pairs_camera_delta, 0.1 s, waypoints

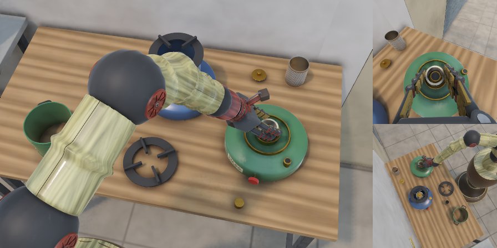R 239 2 1166, 62 21 76, 32 81 -49, 55. Camera 1151, -5 -50 -86

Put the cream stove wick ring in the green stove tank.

position x=+0 y=+4 z=+6 grip=-9
